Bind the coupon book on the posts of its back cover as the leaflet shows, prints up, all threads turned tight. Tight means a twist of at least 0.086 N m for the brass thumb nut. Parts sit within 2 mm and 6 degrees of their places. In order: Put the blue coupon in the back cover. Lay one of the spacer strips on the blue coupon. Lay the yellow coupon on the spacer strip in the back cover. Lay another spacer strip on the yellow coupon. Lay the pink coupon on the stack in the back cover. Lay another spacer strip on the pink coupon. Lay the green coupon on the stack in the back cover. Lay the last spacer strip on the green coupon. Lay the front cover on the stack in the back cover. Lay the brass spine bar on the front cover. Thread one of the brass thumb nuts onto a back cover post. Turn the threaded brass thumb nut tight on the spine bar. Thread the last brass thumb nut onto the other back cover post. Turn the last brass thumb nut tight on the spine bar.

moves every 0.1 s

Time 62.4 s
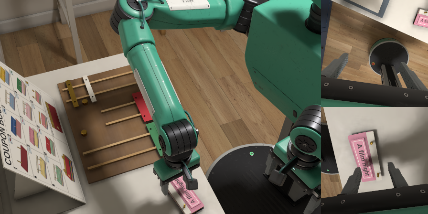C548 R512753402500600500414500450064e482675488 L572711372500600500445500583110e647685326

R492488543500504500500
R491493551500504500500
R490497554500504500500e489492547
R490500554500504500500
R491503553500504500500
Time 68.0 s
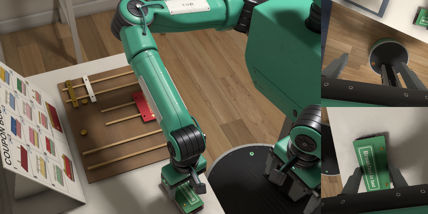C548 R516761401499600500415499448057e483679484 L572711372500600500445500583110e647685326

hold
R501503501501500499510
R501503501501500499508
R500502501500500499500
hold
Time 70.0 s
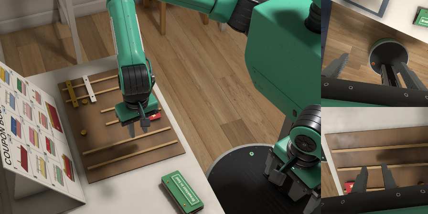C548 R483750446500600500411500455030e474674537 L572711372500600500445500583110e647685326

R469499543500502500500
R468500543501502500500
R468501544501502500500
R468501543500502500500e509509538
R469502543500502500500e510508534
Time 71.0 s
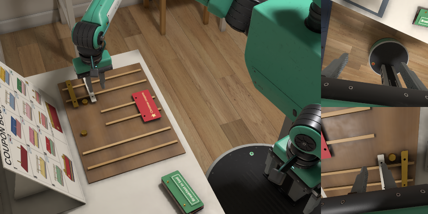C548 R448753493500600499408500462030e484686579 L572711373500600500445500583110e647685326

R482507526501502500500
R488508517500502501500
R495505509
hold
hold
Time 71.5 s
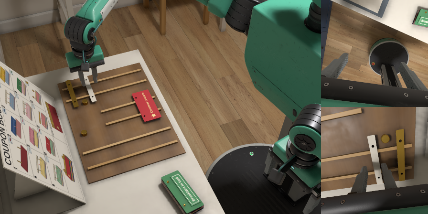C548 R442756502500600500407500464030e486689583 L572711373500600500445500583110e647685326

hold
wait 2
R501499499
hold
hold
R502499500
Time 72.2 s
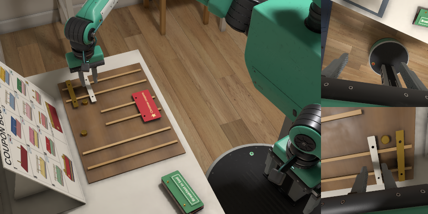C548 R442756501500600500407500464030e486689583 L572711373500600500445500583110e647685326

hold
R501500500
R499506500
R497513500e496499493
R498513500
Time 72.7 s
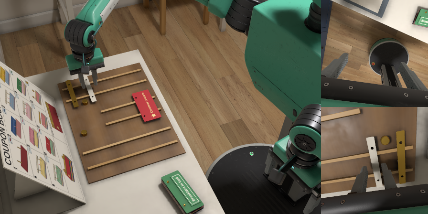C548 R441759501500600500407500464030e485689582 L572711373500600500445500583110e647685326

R500509500
R502505500
R502502500
hold
hold
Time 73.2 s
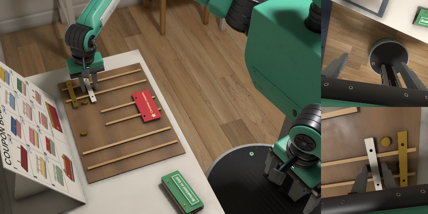C548 R441762501500600500407500464030e485689582 L572711373500600500445500583110e647685326

R500499500500500500478
hold
hold
hold
hold
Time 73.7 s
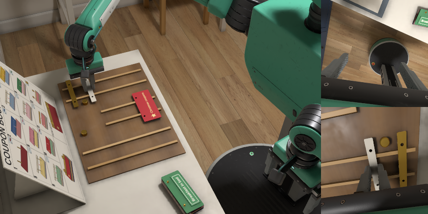C548 R441762501500600500407500464015e485689581 L572711373500600500445500583110e647685326

R502495501
R502489499
R506486493500499500500
R511485484500498500500
R518486473500498500500
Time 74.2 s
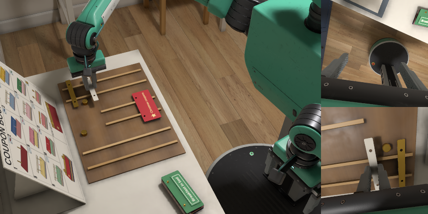C548 R444757496500600500407500462015e484688580 L572710373500600500445500583110e647685326

R525489465500498500500
R529491460500498500500e488487472
R530492457500498500500
R530493456500498500500
R530495456500498500500
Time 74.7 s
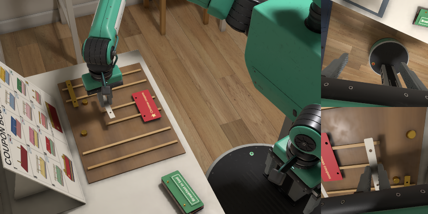C548 R460753472500600501409500459015e478682565 L572711373500600500445500583110e647685326

R530496456499498500500e490488459
R530496456499498500500
R530496457500498500500
R530497457500498500500
R530498456499498500500
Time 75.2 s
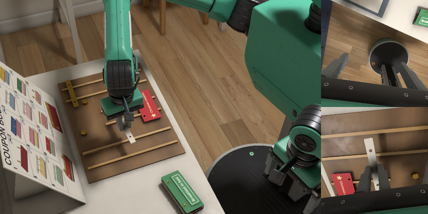C548 R476751447500600501411500455015e473676541 L572711372500600500445500583110e647685326

R530499456499498500500e499494452
R530499457e501495452
R530499457500498500500e503497451
R530500457e506499450
R530501456499498500500e508501451
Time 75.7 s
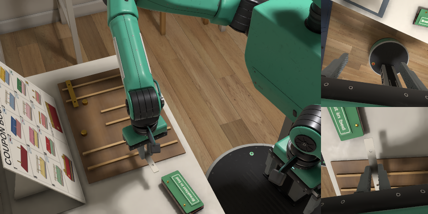C548 R493752422500600501412500452015e475674514 L572711372500600500445500583110e647685326

R530501456499497500500e510503452
R530502458e513504452
R528504461499498500500e514506456
R524505466499498500500
R518506475499498500500
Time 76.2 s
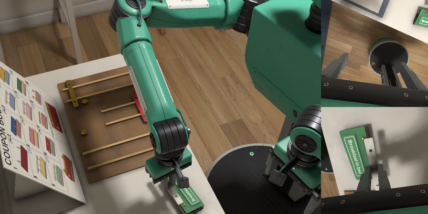C548 R508754400500600501414500449015e482676489 L572711372500600500445500583110e647685326

R512507484499498500500
R505505493
R502501499
hold
hold
hold
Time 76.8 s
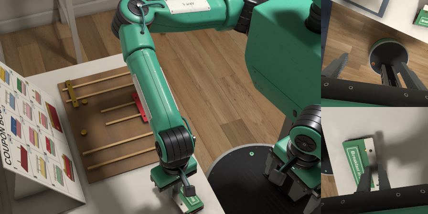C548 R510756397500600500415500447015e483678484 L572711372500600500445500583110e647685326

hold
R499499502
R499499503
hold
hold
hold
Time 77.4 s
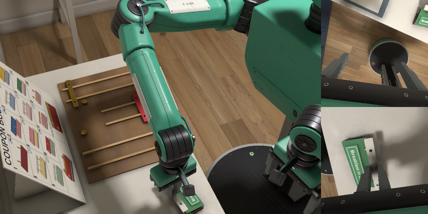C548 R510756397500600500415500447015e483678484 L572711372500600500445500583110e647685326

R505501504
R509502506
R507502505
R503502502
R501503501
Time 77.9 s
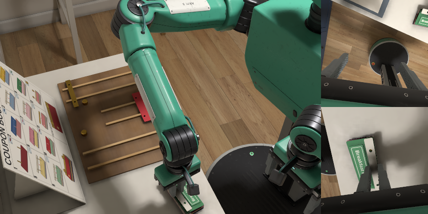C548 R512757399500600500415500447015e483678484 L572711372500600500445500583110e647685326

R500503501
R500503501
R500503501
R500504502
R500505502
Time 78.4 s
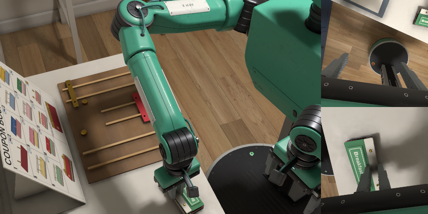C548 R512760399500600500415500447015e483679484 L572711372500600500445500583110e647685326

hold
R501501501
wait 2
R501501501500500500510
R501501501500500500508
hold
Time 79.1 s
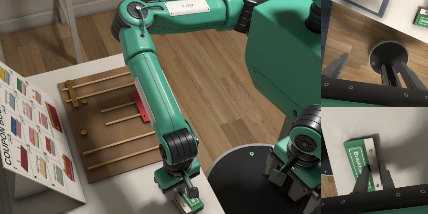C548 R512761399500600500415500447024e483680484 L572711372500600500445500583110e647685326

hold
R500495502
R500488502
R499483505500501500540
R497483513500502500540
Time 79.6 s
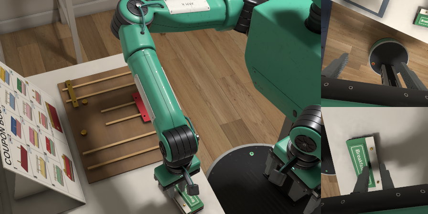C548 R512757399500600500415500448033e483678485 L572711372500600500445500583110e647685326

R494485525500502500540
R491488537500502500519e489488534
R488490545500503500500e488488541
R488493550500503500500
R487495552500503500500
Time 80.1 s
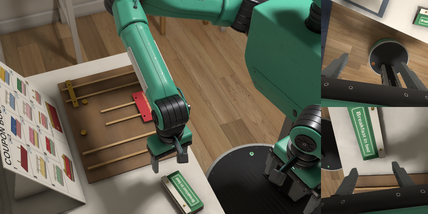C548 R507751420500600500412500452074e477671505 L572711372500600500445500583110e647685326

R487497552501503500500
R487498552501502500500
R487499552500502500500e497501552
R487500552500503500500e500501553
R487501551501503500500e501506553
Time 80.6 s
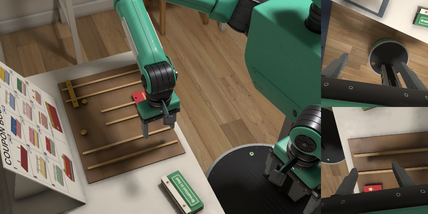C548 R499750448499600499410499457074e474671535 L572711372500600500445500583110e647685326

R487503552501502499500e504509554
R486504552501502499500
R487505549500503500500
R489507544500503500500
R492508536501503500500
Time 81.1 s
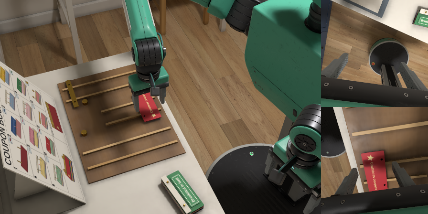C548 R492753475500600499408500461074e479679566 L572711373500600500445500583110e647685326

R495509525
R497508514501502501500e504505512
R499504506e501501503
R500500501500500500500e500498499
hold
